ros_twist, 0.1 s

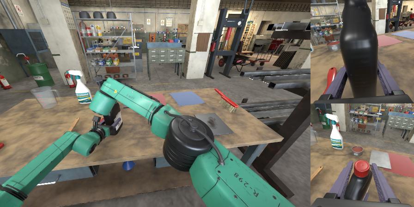R 704 152 224, 91 16 -37, 18 -98 0, 48. L 704 154 79, 94 -29 -20, -30 -95 0, 57. Camera 143 -11 513, 84 -12 -52, -14 -99 0

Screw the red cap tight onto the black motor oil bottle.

right_twist: {linear: {x: 0.000, y: 0.000, z: 0.000}, angular: {x: 0.00, y: 0.00, z: 0.00}}
right_gripper: {position: 0.050}
left_twist: {linear: {x: 0.000, y: 0.000, z: 0.000}, angular: {x: 0.00, y: 0.00, z: 0.00}}
left_gripper: {position: 0.046}
